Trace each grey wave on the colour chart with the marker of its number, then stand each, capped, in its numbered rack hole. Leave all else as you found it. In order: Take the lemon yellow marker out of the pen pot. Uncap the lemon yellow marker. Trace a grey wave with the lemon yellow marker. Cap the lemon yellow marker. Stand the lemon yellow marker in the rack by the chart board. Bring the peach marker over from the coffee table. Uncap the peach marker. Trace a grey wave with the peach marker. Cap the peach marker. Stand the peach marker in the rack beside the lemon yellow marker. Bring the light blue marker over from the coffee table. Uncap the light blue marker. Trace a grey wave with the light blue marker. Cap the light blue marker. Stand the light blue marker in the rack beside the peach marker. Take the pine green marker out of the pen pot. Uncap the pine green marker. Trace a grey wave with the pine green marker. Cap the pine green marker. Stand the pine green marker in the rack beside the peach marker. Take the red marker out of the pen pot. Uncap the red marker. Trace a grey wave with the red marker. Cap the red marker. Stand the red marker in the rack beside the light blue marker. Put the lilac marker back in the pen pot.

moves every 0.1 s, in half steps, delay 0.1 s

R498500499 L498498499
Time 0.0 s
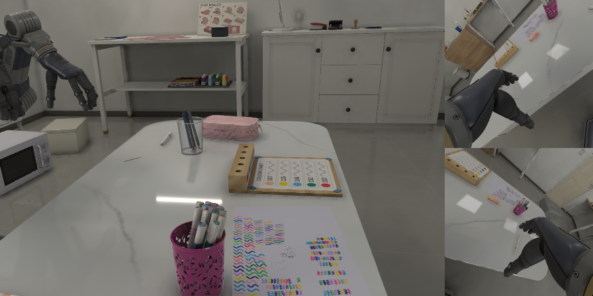C519 R394533412500600500595500470096t515488623i521606624m504606625r487607622l472604602e334530464 L390551503500600500404500530096t515512623i521394624m504394625r487393622l472396602e330555551

R498494499 L498494499e500494500
R498480499e500482500 L498480501e500482500
R498468499e500470500 L498468501e500470500
R498468499e500468500 L498466499e500466500
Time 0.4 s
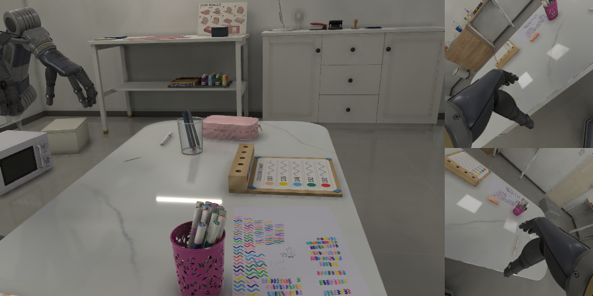C519 R394530411500600500595500470096t515488623i521606624m504606625r487607622l472604602e334528464 L390548503500600500404500529096t515512623i521394624m504394625r487393622l472396602e330553552

R498476499e498476501 L499476498e498476499
Le499490498
hold
hold
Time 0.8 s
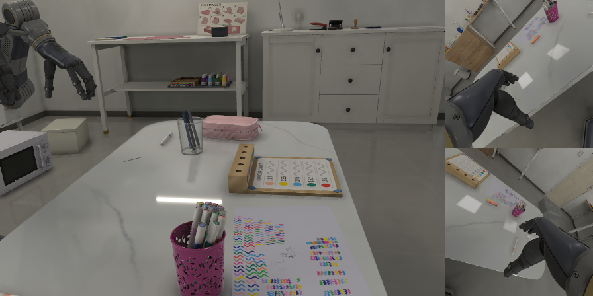C519 R394526411500600500595500470096t515488623i521606624m504606625r487607622l472604602e334523464 L390544503499600500404500530096t515512623i521394624m504394625r487393622l472396602e329548551

hold
hold
B503500501
B510501502
B520502504
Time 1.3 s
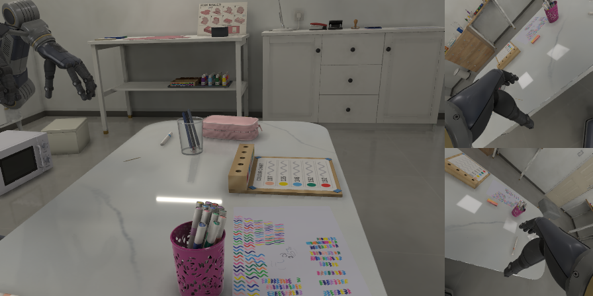C519 R394526411500600500595500470096t515488623i521606624m504606625r487607622l472604602e335523464 L390544503500600500404500530096t515512623i521394624m504394625r487393622l472396602e330548551

R504502499 B529504505
B536505507
B542505509
B548506510
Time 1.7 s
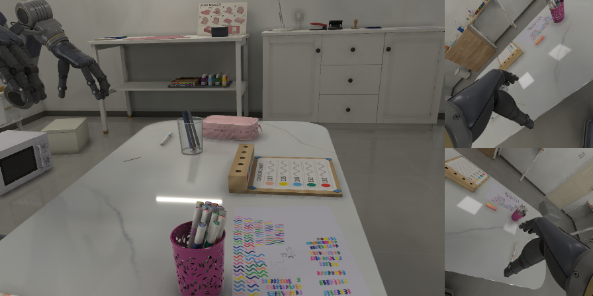C519 R407526411500600500596500472096t515488623i521606624m504606625r487607622l472604602e346523462 L402544502500600500404500528096t515512623i521394624m504394625r487393622l472396602e341548550

R498500499 B554507510
B558507511
B561508512
B563508513
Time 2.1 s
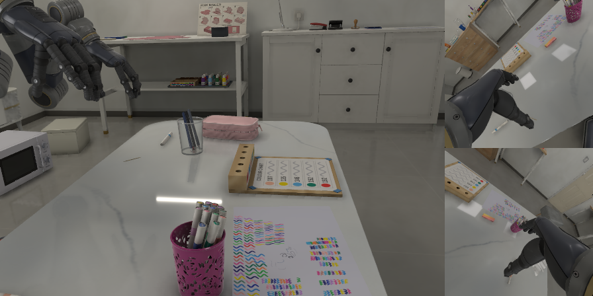C519 R429526411500600500597500474096t515488623i521606624m504606625r487607622l472604602e370523460 L421544502500600500403500525096t515512623i521394624m504394625r487393622l472396602e361548548

B564508513
B563508513
B561508512
B558507511
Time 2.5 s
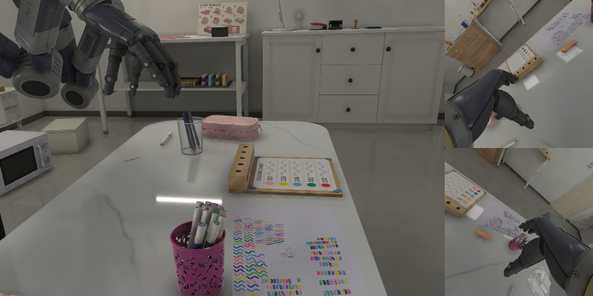C519 R463526412500600500598500479096t515488623i521606624m504606625r487607622l472604602e399523459 L451544503499600500402500521096t515512623i521394624m504394625r487393622l472396602e386548546

B554506511
B548506510
B542505508
B535504507
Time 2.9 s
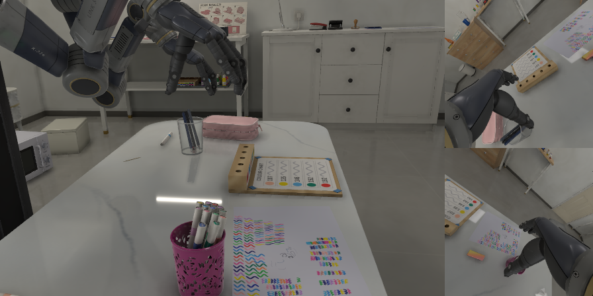C519 R489526414499600500598500482096t515488623i521606624m504606625r487607622l472604602e423523458 L475544504499600500402499518096t515512623i521394624m504394625r487393622l472396602e408548545

L496498499 B528504506
B520503504
B511501502
hold
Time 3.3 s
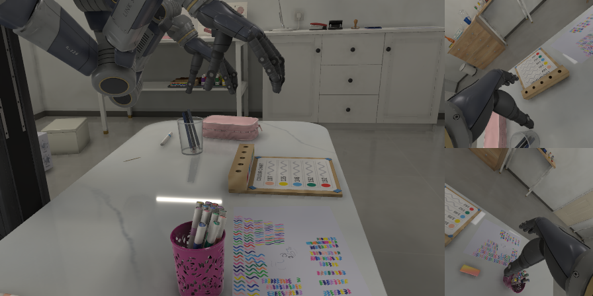C519 R503526415500600500599500484096t515488623i521606624m504606625r487607622l472604602e436523459 L487544505499600500401499516096t515512623i521394624m504394625r487393622l472396602e419548545

hold
hold
hold
hold
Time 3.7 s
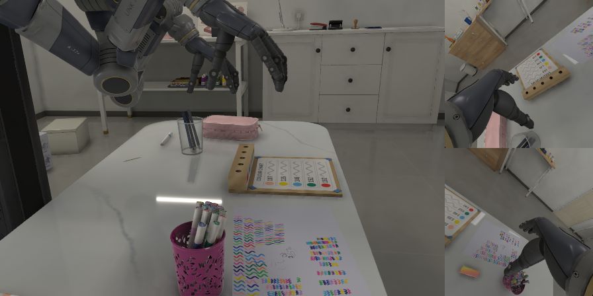C519 R503526415500600500599500484096t515488623i521606624m504606625r487607622l472604602e437523459 L487544505500600500401500516096t515512623i521394624m504394625r487393622l472396602e420548545

hold
hold
hold
hold
Ri501500500m501500500r500484501l500495502
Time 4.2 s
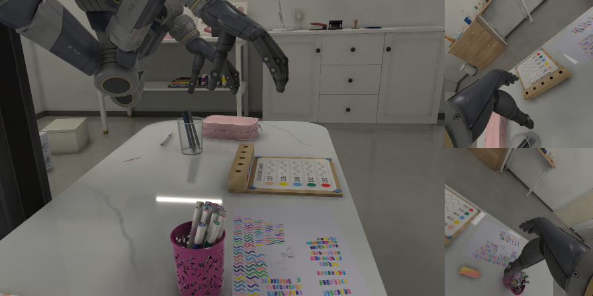C519 R504526415500600500599500484096t515488623i521606624m504606625r487607622l472604602e437523459 L487544505500600500401500516096t515512623i521394624m504394625r487393622l472396602e420548545

Ri502500500r500456492l502471507
Ri502500500m502500500r502438465l506442491
Rr503452448l507442463
Rr502479458l505467455
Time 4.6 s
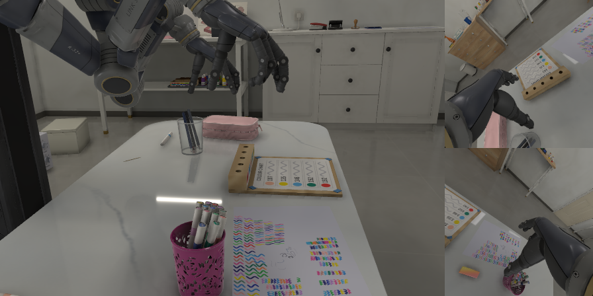C519 R504526415500600500599500484096t515488623i523605624m506606625r488549601l475557603e437523459 L487544505500600500401500516096t515512623i521394624m504394625r487393622l472396602e420548545

Rl501493467
Rr500500495l500500489
Rr500500498l501500498
Rr500500498l501500498 Li499500500m500504500
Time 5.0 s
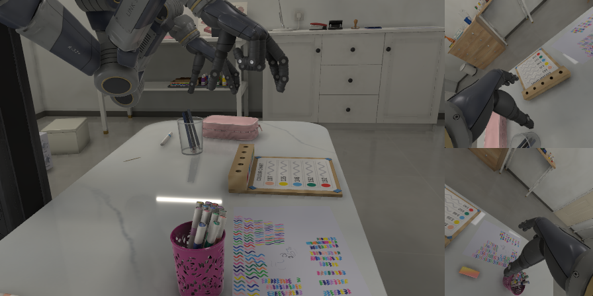C519 R504526415500600500599500484096t515488623i523606624m506606625r490540570l479538562e437523459 L487544505500600500401500516096t515512623i521394624m504394625r487393622l472396602e420548545

Rr500500498l500501497 Li498500500m500524497r500516501l500505502
Rr500500498l500500498 Li496500500m501551480r500544493l502529507
Rr500500498l500500499 Li495500500m502555456r502562465l506558491
Lm502534457r503548448l507558463
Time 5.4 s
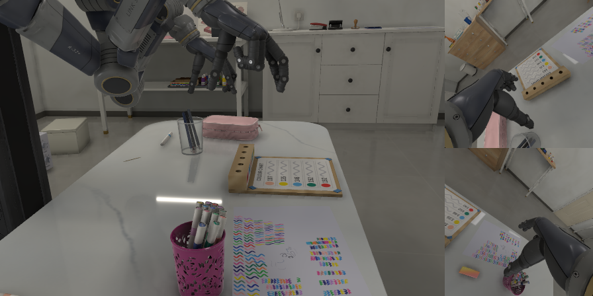C519 R504526415500600500599500484096t515488623i523606624m506606625r490540567l479539560e437523459 L487544505500600500401500516083t515512623i518395624m505434614r487425619l473415608e420548545

Lm501512473r502520457l505533455
Lr501503481l501507467
Lm500501495l500500489
Lr500500498l501500498
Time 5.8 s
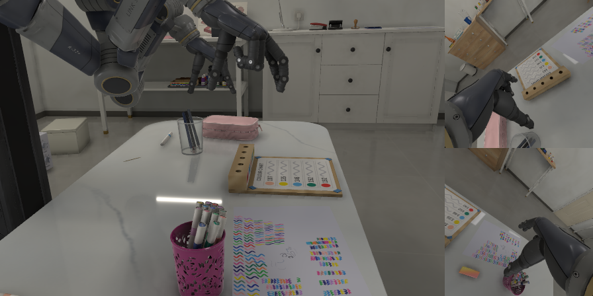C519 R504526415500600500599500484096t515488623i523606624m506606625r490540566l479539560e437523459 L487544505500600500401500516071t515512623i515396624m506456578r490460570l478461563e420548545

R499498498 Lr500500496l500500498
R501492496501500496500 Lr500500498l500499497
R504482493500498492500e508502492 Lr500500498l500500498
R510472489501498489500e516502483 Ll500500499
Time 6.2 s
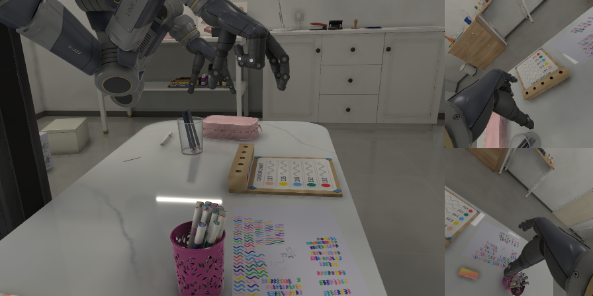C519 R504525415501600500599499484096t515488623i523606624m506606625r490540566l479539560e437523458 L487544505500600500401500516071t515512623i515396624m506456575r490460568l479461560e420548545

R513464486500498485500e522502480
R514456482499496482500e525502477 Lr500500499
R515446479500494477500e529502470
R515438478498494476500e532502463
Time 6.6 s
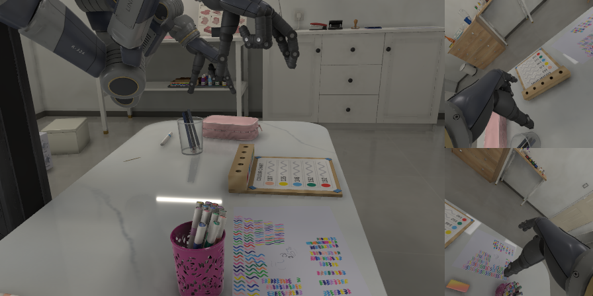C519 R508518412512599500598489486096t515488623i523606624m506606625r490540566l479539560e442524454 L487544505500600500401500516071t515512623i515396624m506456575r490460567l478461560e420548545

R512434474495494474500e534504456
R510432475493492475500e534506448
R506434474490492476500e532508442
R504438474488494478500e530510434
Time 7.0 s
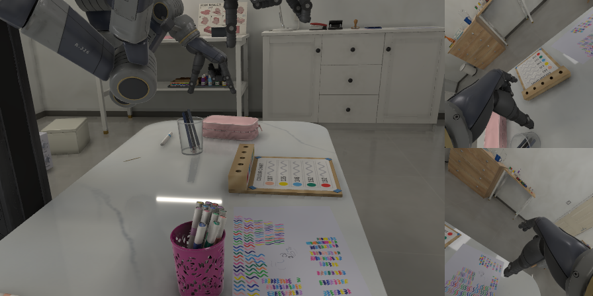C519 R512501406532595497594468493096t515488623i523606624m506606625r490540566l479539560e449524445 L487544505500600500401500516071t515512623i515396624m506456575r490460566l478461560e420548545

R502446477485494481500e527512429
R500456477484492486500e521514422
R498466478483492490500e515514415
R497476480481494492500e508514413
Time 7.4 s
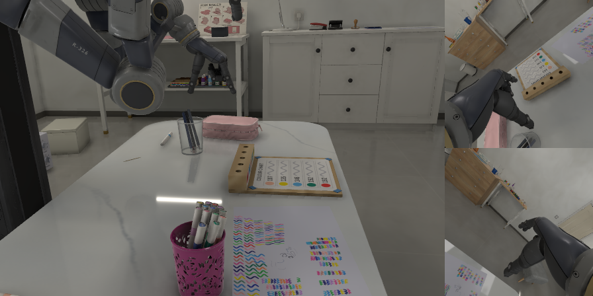C519 R513490401544589488590456503096t515488623i523606624m506606625r490540566l479539560e455526429 L487544505500600500401500516071t515512623i515396624m506456575r490460566l478461560e420548545

R495484483483494496500e504512412
R494486485485494498500e501508409
R493486487489494497500e496502406
R489484490493496496500e492498405
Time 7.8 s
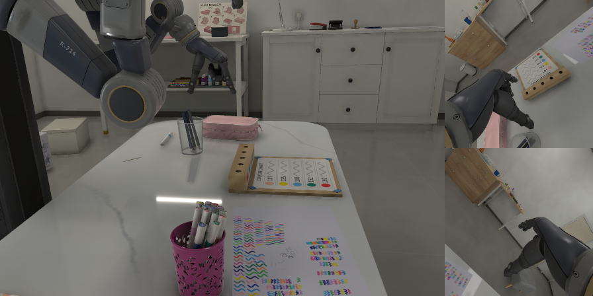C519 R513486397548585478588454513096t515488623i523606624m506606625r490540566l479539560e457529409 L487544505500600500401500516071t515512623i515396624m506456575r490460566l478461560e420548544

R488480495496496493500e488490404
R485480500500496494500e484484405
R482484501505496495500e477478405
R480490503505498497500e472476406
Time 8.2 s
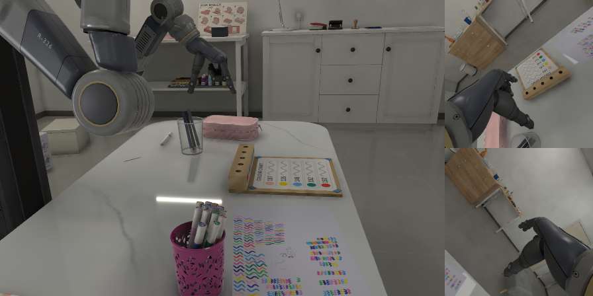C519 R510482396552583478586451516096t515488623i523606624m506606625r490540566l479539560e454527388 L487544505500600500401500516071t515512623i515396624m506456575r490460566l478461560e420548545

R478504504505498503500e466472408
R476518502506500509500e458472412
R475532498509502512500e450474418
R472542495510502516500e444474426
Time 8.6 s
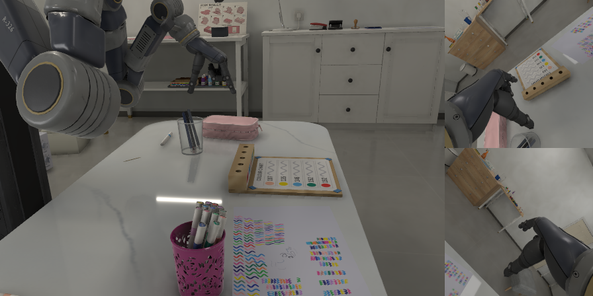C519 R506485397549585481587453514096t515488623i523606624m506606625r490540566l479539560e447521368 L487544505500600500401500516071t515512623i515396624m506456575r490460566l478461560e420548544

R467552492509504520500e439474433
R464556489510508522500e439472441
R461558485512510524500e437474448
R461560483513512526500e439476456
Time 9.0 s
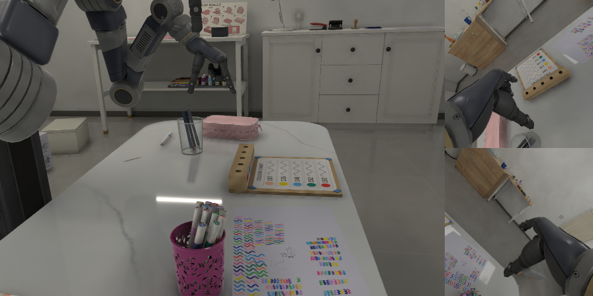C519 R498497395534593486594467507096t515488623i523606624m506606625r490540566l479539560e434515353 L487544505500600500401500516071t515512623i515396624m506456575r490460566l478461560e420548544

R459558484513512526500e443476465
R457554486512512524500e444478469
R459548486510514522500e452478475
R464542487509514520500e458482480
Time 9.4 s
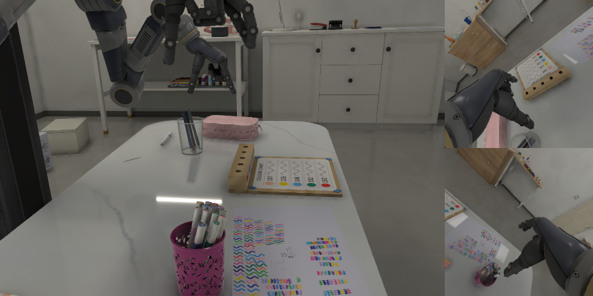C519 R488511392515599493599485495096t515488623i523606624m506606625r490540566l479539560e420510344 L487544505500600500401500516071t515512623i515396624m506456575r490460566l478461560e420548545

R466534490508512516500e463484485
R471528493508510514500e470488489
R478520495507508511500e478492493
R484514496504504507500e484494496
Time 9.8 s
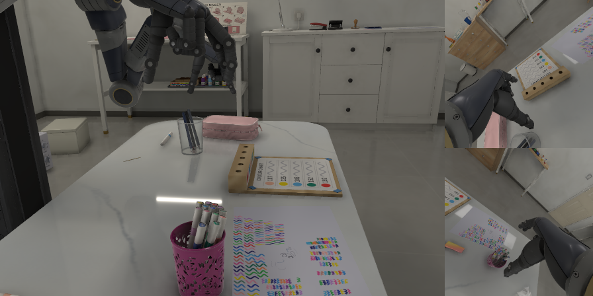C519 R481518390502600499599498486096t515488623i523606624m506606625r490540566l479539560e412506341 L487544505500600500401500516071t515512623i515396624m506456575r490460566l478461560e420548544

R491506498501502504500e493496496
hold
R498498501
hold
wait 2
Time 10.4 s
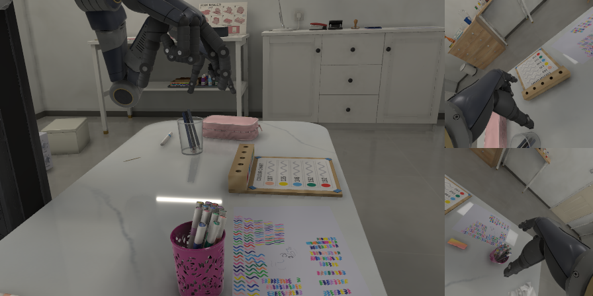C519 R480520389500600500599500484096t515488623i523606624m506606625r490540566l479539560e410506340 L487544505500600500401500516071t515512623i515396624m506456575r490460566l478461560e420548544

hold
R497498503
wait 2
R502506499499494502500t500502501i500497501m500498500 L514504496502498501500t500498501i500502501
R504514499498484507500t500510501i500487501m500490500 L531508492503496505500t500490501i500510501
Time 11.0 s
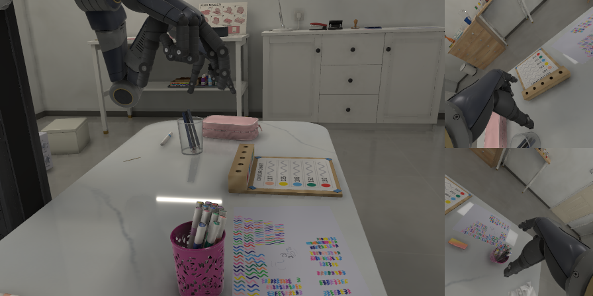C519 R479520389500600500599500485096t515488623i523606624m506606625r490540566l479539560e410505340 L488544505499600500401499516071t515512623i515396624m506456575r490460566l478461560e420548544

R508524498495474512500t500511501i500485501m500488500 L552516485507494511500t500488501i500512501
R511532495491464515500t500514501i501488500m500488500 L571520479511492512500t500487501i500512496
R511538495490458517500t500512500i501490500m500488500 L583522476511492512500i500511490e608458509
R512540497492458517500t500512500i500489500m500488500 L586522474512492513500t500496499i501512483e603456498
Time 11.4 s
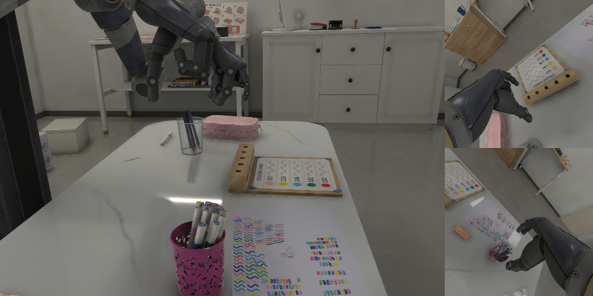C519 R481526388490599494599510507075t515502625i524590626m506593625r490540566l479539560e410506340 L501548502491599507401490510049t515498627i515412624m506456575r490460566l478461560e437544548

R512542499493456514500t500512500i500489500m500488500 L586522474512490513500t500499497i501510486e597456483
R512544499495454514500t500511500i500489500m500488500 L584522474511490512500t500495493i501510492e586456474
R510544499497454511500t500510500i500489500m500488500 L585524476511490512500t500490486i501510498
R511546501499454511500t500509500i500494500m500490500 L587524475512490513500t500489484i500505500
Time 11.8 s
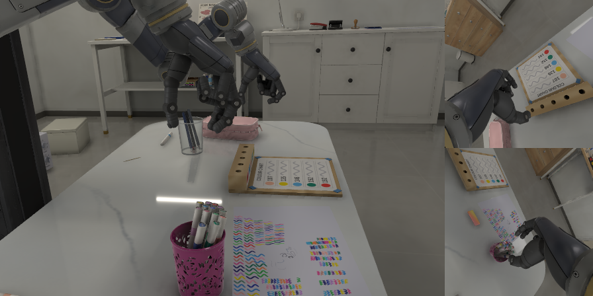C519 R484536387482597484589522539046t515516625i524575626m506577625r490540566l479539560e412507341 L520553496480597515402479502037t516493621i517426608m506456575r490460566l478461560e459534545

R509550502500454508500t500504500i500495500m500495500 L587526475512490513500t501490488i501505500
R509550504500454506500t500503500m500497500 L585526478514492513500t501491494i500502500
R507550504502454506500r500501500e514508507 L581524479514492513500t501490498
R507546504502458506500t501510498i499494499m500494499r500501498l500500498 L577522480511492512500t500496499i501507498m500500499r500500499l501500499
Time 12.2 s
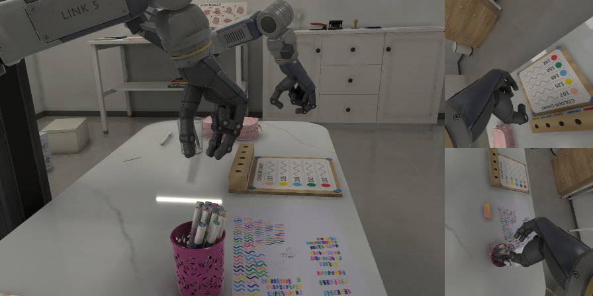C519 R486547388483596478569528567032t515522625i524569626m506570625r490540566l479539560e414510342 L538559491467592522406468492020t516479607i517432608m506456575r490460566l478461560e475523533

R505536503501468504500t500503499i500499499m500498499r500501500l501500500 L559518487508494508500t500501500i500501500r500500499l501500500
R503522503502478501500t499500500i500501500m500501500l500500501 L537512492505496503500t501498500i500499500r499500500
R499510502t499497501r500500501l500500501 L518506499502498499500t501494498i501504498m500500499r500500499l500500499
R499502502500498500500 Lt501498500i500499500m500500501r500500501l500500501
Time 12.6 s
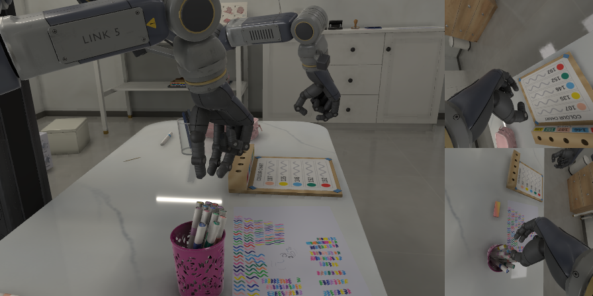C519 R488554388485596476551528581027t515526624i524568625m506568625r490541566l479539560e417511344 L550562488460588525408463486016t517476607i517433607m506456574r490460566l479461559e484513520

Lt500499500m500500501
L499500502500500500500t500501501r500500501l500500501
L499500502
hold
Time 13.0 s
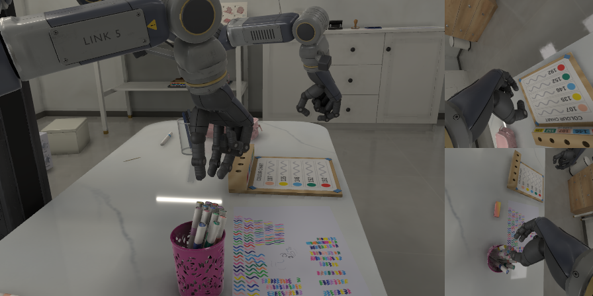C519 R488554388485596476551529581029t515525624i524568625m506569625r490540566l478539560e417512344 L550562488460588525408463486014t517473606i518433607m506456574r490460567l479461560e484513519

hold
hold
hold
R498498501 L497498503
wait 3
R493506504t500504500i500498500m500499500
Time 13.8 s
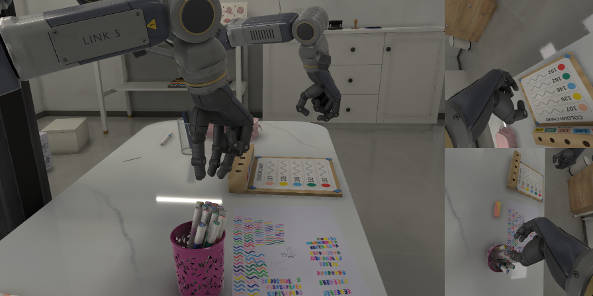C519 R488554388485596476552528581029t515525624i524568625m506569625r490540566l478539560e417512344 L550562488461588525408463486014t517473606i518433607m506456574r490460567l479461560e484513519

R487514505t501512498i499494499m500495499r500500498l500500499
R482522509t500504500i500498500m500499500r500500499l501500500
R479528507t501511497i500494498m500494498r500500498l501500498
R482530503t500495501i501501501m500500501r500500501l500500501
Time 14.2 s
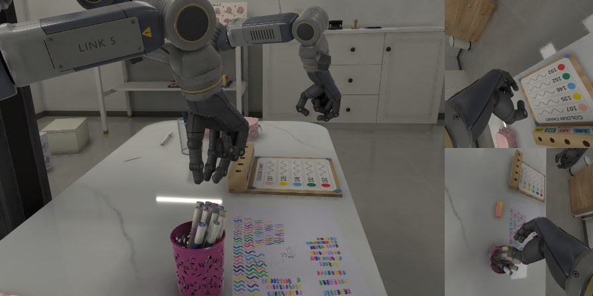C519 R486557389485596476552528581018t515533624i523564625m506566625r490540565l479539559e415514344 L550562488460588525408463486014t517473606i518433607m506456574r490460567l479461560e484513519

R487530499
R491530496i500503501l500500501
R494530493e492506502
R498524492
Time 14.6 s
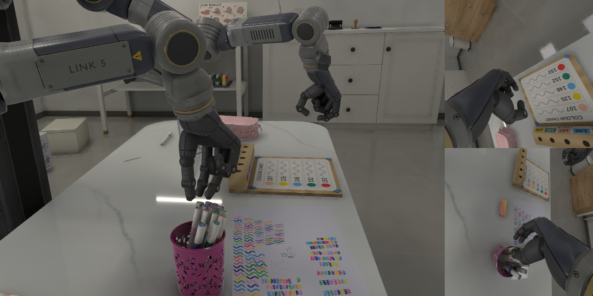C519 R483563389485596476551528581021t515529624i524565626m506566625r490540566l478539560e411518346 L550562488460588525408463486014t517473606i518433607m506456574r490460567l479461560e484513519

R500518492
R504510493
R507502496
R504498499
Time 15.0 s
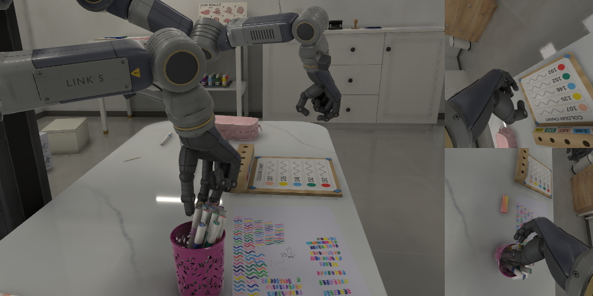C519 R483569387485596476552529581023t515528625i524566626m506566626r490540566l479539560e410518346 L550562488460588525408463486014t517473606i518433607m506456574r490460567l479461560e484513519

hold
hold
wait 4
Rt500506500i500495500m500494500
hold
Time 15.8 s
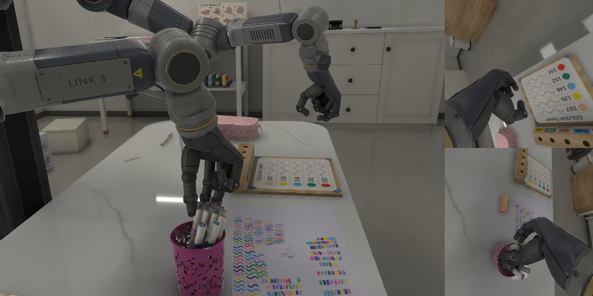C519 R484569386485596476552529581023t515528625i524566626m506566626r490540566l479539560e410518346 L550562488460588525408463486014t517473606i518433607m506456574r490460567l479461560e484513519

Rt500506500i500494500m500494500
Rt500505500i500494500m500494500
Rt499500500i500494500m500494500
Rt500499500i500494500m500494500
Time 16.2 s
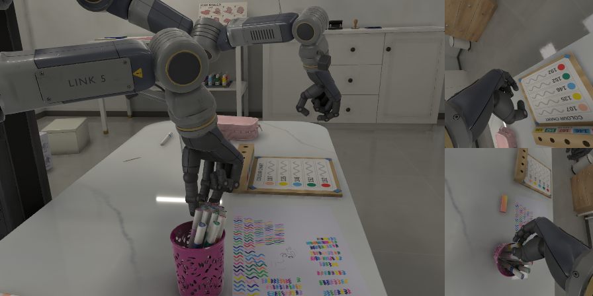C519 R484569386485596476552529581009t515534625i524558626m506558626r490540566l479539560e410518346 L550562488460588525408463486014t517473606i518433607m506456574r490460567l479461560e484513519

Ri500494499m500494499
Rt500505499i500499499m500498499
Rt501511497i499498499m500498498r500500498l500500498
Ri499500499m500500498r500500497l501500497
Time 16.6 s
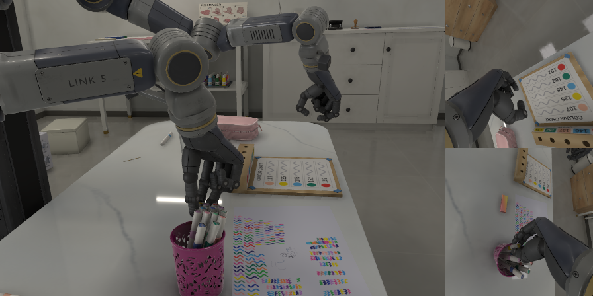C519 R484569387485596476551529581006t515533625i524553625m506554626r490540566l479539560e410518346 L550562488460588525408463486014t517473606i518433607m506456574r490460567l479461560e484513519

Rt500508498i499497499m500497498
Ri499496498m500496498r500500497l501501497
Rt500507498r500500497
Rl500500498
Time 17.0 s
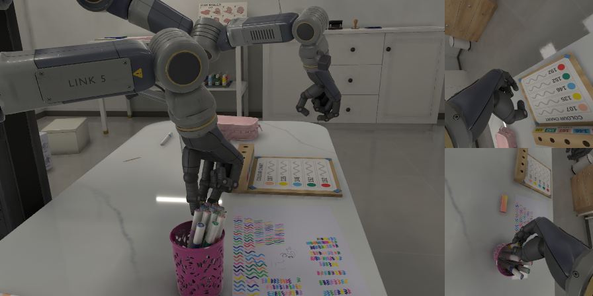C519 R484569386485596476551528581004t515536624i523554625m506555625r490540562l479540556e410518346 L550562488460588525408463486014t517473606i518433607m506456574r490460567l479461560e484513519

Rr500500497l500500498
hold
R501494502 L494498500494502500500
R501486504r500501498l500501498 L486496495485504500500
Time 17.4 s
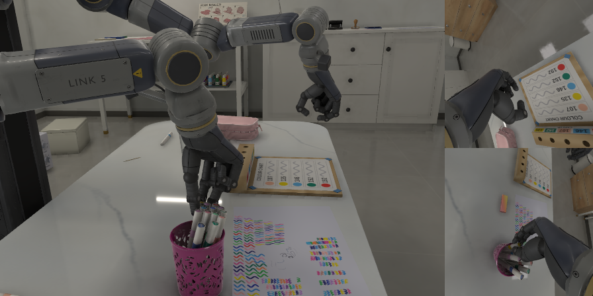C519 R484569386485596476552528581004t515536624i523554625m506555625r490540559l479540554e410518346 L550562488461588525408463486014t517473606i518433607m506456574r490460567l479461560e484513519

R503470510 L477496491473508501500e483522538
R505454513498498501500 L466494488463510501500e473532548
R508436516r500501499l500501499 L461490485457512501500
R510420522500500500500 L461486485453514502500
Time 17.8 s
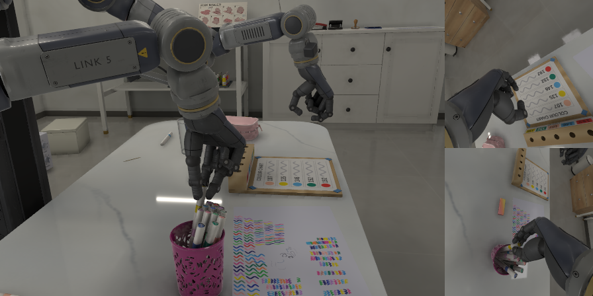C519 R485563388485596475551529581004t515536624i523554625m506555625r490541558l478541552e413516345 L545561485461592511408461498014t517473606i518433607m506456574r490460567l479461560e480518527

R512410524 L461476485451514502500
R512408524t501508498r499501499e546452492 L461464483453514502500
R516418531504504499500e542456495 L461456483453512502500
R519430541510510497500m499495498e540472504 L461452485453512502500
